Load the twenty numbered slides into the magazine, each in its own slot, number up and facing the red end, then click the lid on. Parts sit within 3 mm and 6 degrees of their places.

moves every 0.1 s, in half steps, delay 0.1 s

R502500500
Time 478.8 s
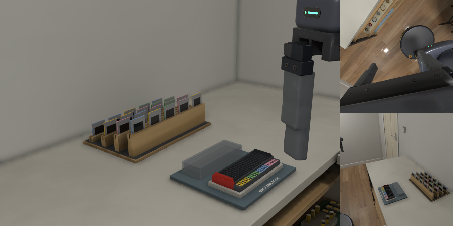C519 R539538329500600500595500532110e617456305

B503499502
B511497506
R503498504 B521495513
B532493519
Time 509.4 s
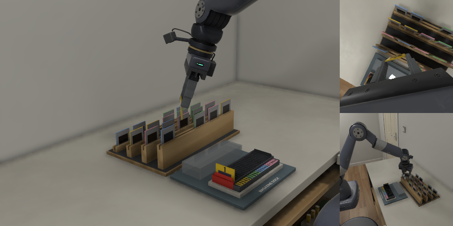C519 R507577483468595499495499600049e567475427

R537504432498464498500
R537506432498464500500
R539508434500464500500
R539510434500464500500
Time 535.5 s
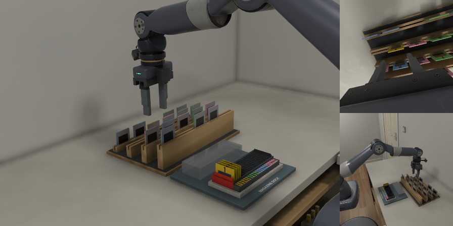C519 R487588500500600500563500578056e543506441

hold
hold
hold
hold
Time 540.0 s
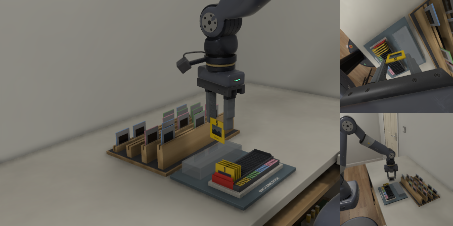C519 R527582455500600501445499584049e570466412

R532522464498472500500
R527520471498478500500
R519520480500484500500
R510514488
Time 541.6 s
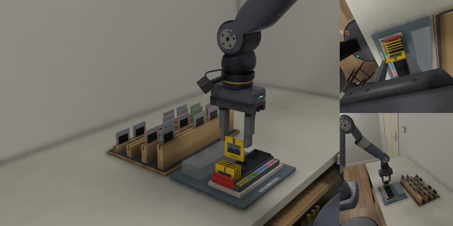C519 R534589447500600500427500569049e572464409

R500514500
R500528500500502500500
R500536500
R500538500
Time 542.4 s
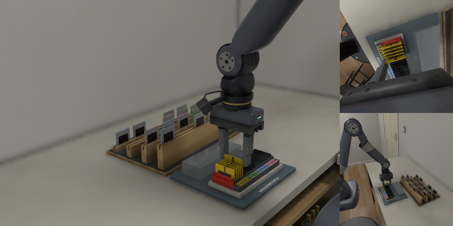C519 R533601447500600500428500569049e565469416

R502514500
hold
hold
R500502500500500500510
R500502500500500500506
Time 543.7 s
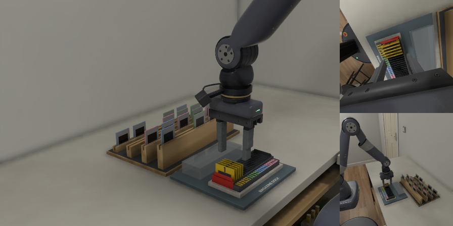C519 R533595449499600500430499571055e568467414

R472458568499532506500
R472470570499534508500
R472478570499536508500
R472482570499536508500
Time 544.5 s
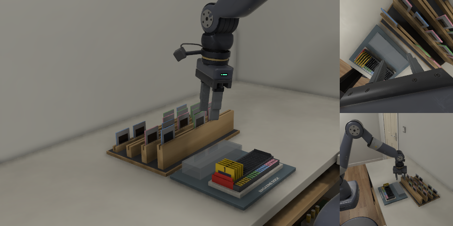C519 R521582478489599502473495596055e568472423

R472496572500534510500
R472500572499534508500
R470502572501536508500
R472502570501536508500
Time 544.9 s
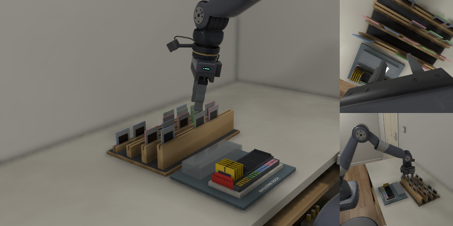C519 R514581494483598505499494600055e565478432

R472502570499534508500
R472506570499534508500
R472510572502536510500
R472512572502536510500
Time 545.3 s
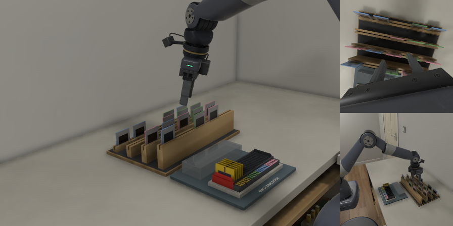C519 R508582509480598510526496597055e561488440

R472514572501534508500
R472518572501534508500
R475522565501532508500
R478528559501530508500
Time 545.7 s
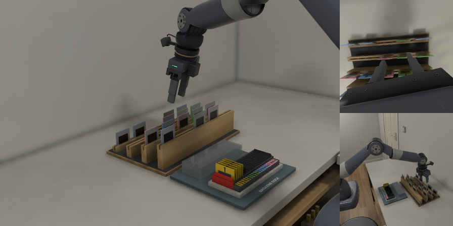C519 R501586525477596516550498586055e557501448

R483530544501522506500
R492528524501512504500
R498518511
R500508502
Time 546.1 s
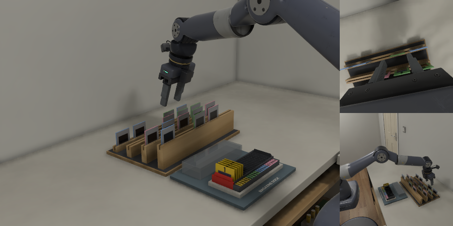C519 R498592535477595519564500577055e554514454

hold
hold
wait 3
R502496498
hold
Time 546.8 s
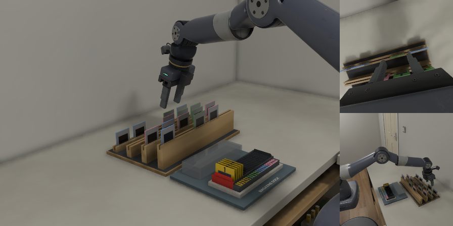C519 R497594535476595520564500577055e554514454

hold
hold
R502514500500502500500
R502532500502502500500
R502542500
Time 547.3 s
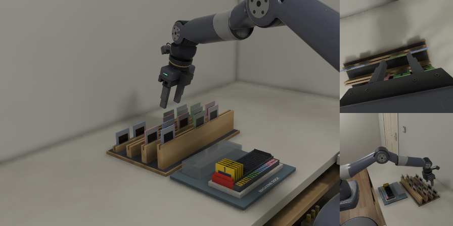C519 R497595535476595520565500576055e554515455

R502538498
R502526500
R502510500
R502502500
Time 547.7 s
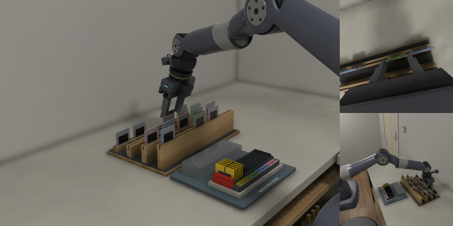C519 R497603535477595521565499576055e553518455

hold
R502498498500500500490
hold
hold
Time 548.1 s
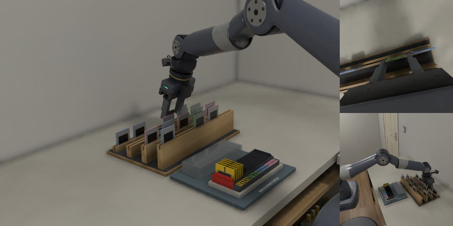C519 R498603535477595521565499576050e553518456

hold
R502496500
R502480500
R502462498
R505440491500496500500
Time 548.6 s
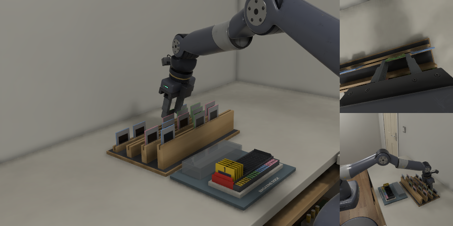C519 R498603535477595521565499576049e553518455

R509428480500492500500
R517424460500482500500
R526428441500470500506
R530438432498466500500
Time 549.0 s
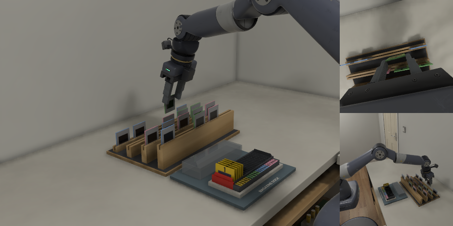C519 R499588531475595519559499581049e556505451

R532454427498464500500
R533468425498462500500
R533474425498464500500
R533478425498464500500
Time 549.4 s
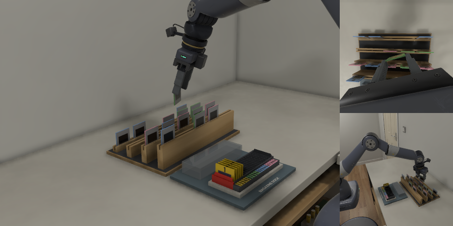C519 R505578518471595513539499592049e563488442

R533484425500462498500
R533488425500462498500
R531492425498464500500
R533494425498464500500
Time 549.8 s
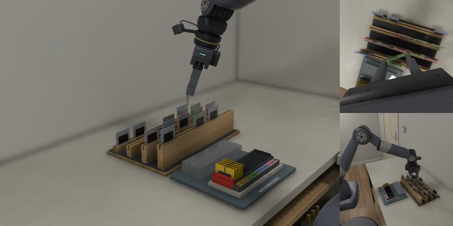C519 R512574500469595504509499600049e569478433

R533496425498462500500
R533500425500462500500
R535504425500462500500
R535506425498464498500
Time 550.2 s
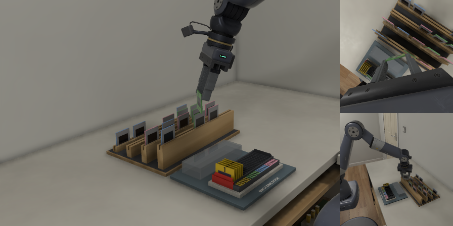C519 R519573484469595495481499598049e573471426

R534508427498464498500
R534512427500464500500
R536516427500464500500
R534524427498464500500
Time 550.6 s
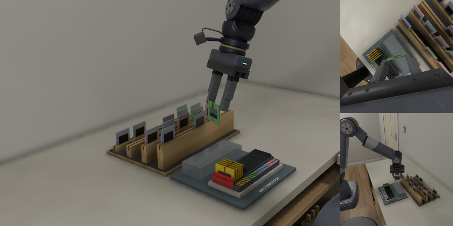C519 R526575468472595486455499589049e577467419

R534530429498464500500
R530536440500468500500
R526540451500474500500
R517538469500484498500
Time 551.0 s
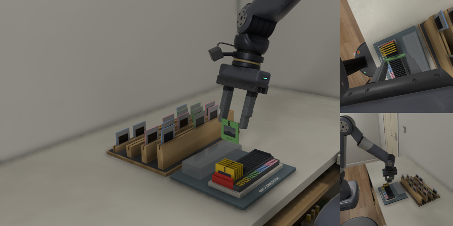C519 R533582453476595479433500574049e578465416

R507532484500492498500
R503518493
hold
hold
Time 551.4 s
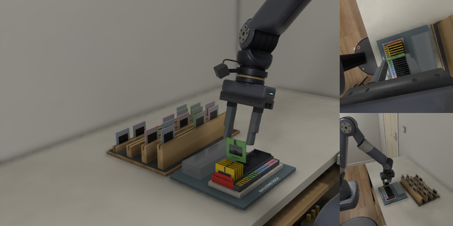C519 R535589448479595477428501569049e576466418

hold
R500508502500500502500
R500518502502502502500
R500530502502502502500
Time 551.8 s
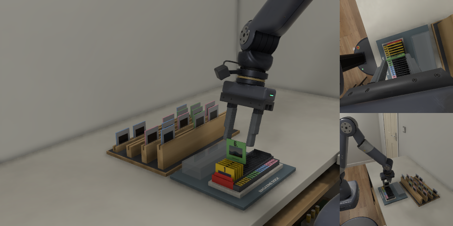C519 R535590449478595478428500569049e576467418

R500534500
R500534500
R500532500
R502530500
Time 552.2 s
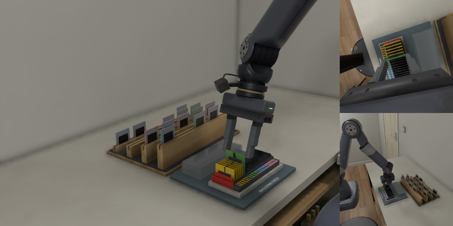C519 R535597449478595479428499569049e573470423

R502526500
R502514500
hold
hold
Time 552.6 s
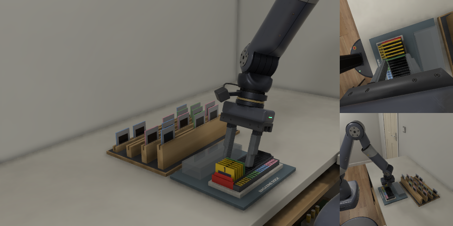C519 R535602449478595478428499569049e571472426

R500500500500500500510
R500500500500500500507
hold
hold
R502496500
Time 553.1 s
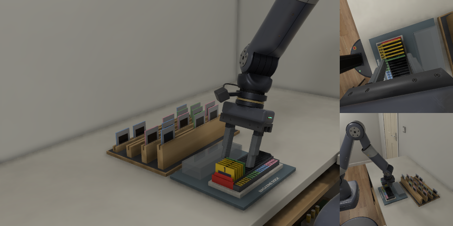C519 R535602449478595478428499569056e571473426

R502480500
R500462502500502500500
R498446513500508498500
R495440527501518496500
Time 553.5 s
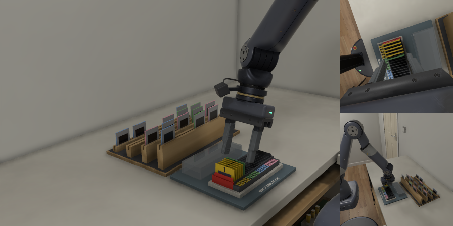C519 R535598449478595478428499570056e572470424

R490448545501528494500
R486462555501534492500
R486472559499536492500
R486478559499536492500
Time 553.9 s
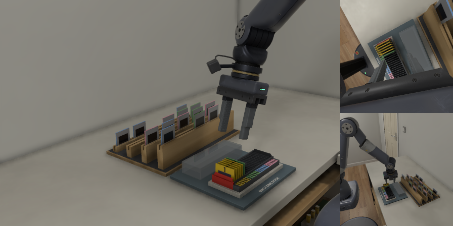C519 R533587458478596483443502582056e575467420

R486484559501538492500
R487488561502538489500
R486490559500538490500
R486492559501538492500
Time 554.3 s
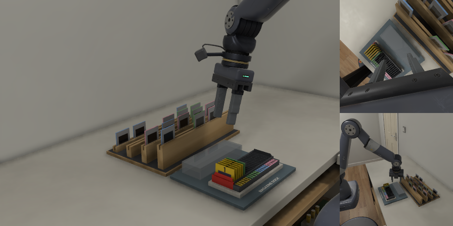C519 R530583471481597489468505595056e574470424

R488494559501538492500
R488494559501536492500
R486496559501536492500
R486498559503538491500
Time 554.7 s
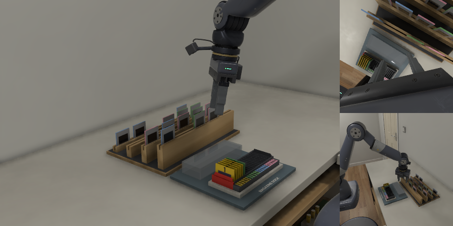C519 R526582484485599493496506600056e571474429

R488498559503538491500
R488498557501538492500
R488500559501538492500
R488504559501538492500
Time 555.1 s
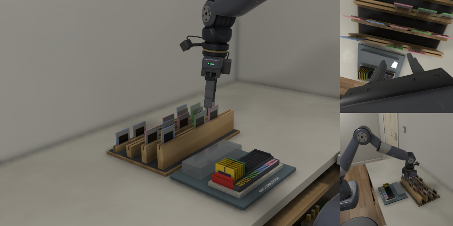C519 R523581497490599497525505597056e567481436

R488504557501536492500
R487506555503536491500
R488508549503532491500
R491508540501526494500
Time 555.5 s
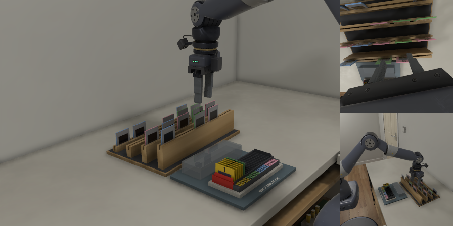C519 R521583510496600499551503586056e563490443

R495508529501520496500
R498510521502514498500
hold
R500502502
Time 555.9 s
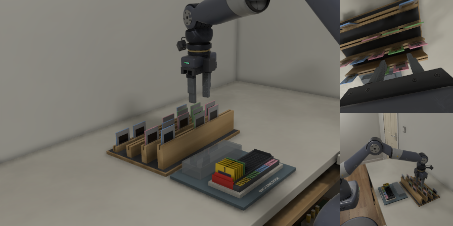C519 R519585516500600500563500577056e560498448

R502498500500500500500
hold
hold
R500516498
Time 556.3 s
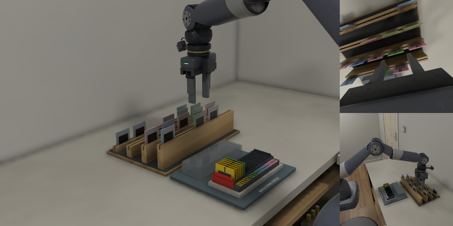C519 R519585517500600500565500576056e560498448

R500532498
R502540498
R502538500502500502500
R502526500
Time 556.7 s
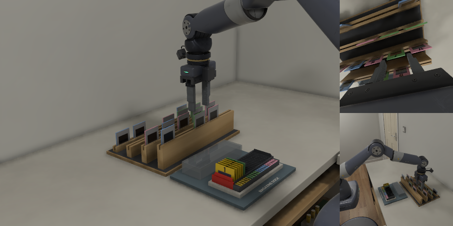C519 R519592517500600500565500576056e559501450

R502512498
hold
hold
hold
R500498500500500500490
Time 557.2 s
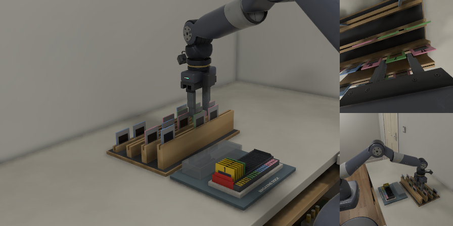C519 R519595517500600501565500576056e559502450

hold
hold
hold
R502488500
R502470498500500500497
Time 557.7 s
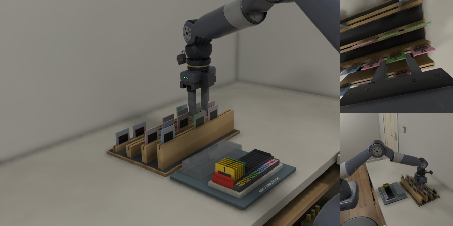C519 R519595517500600501565500576049e558502450

R503448493500498500497
R506430487500492500497
R509426472500482500500
R514432453500470500500
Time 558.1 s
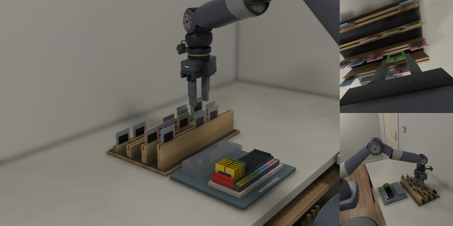C519 R519587516500600501564500577049e560497447

R518446442500464500500
R518464440498462500500
R517478438498460498500
R517486438500460498500
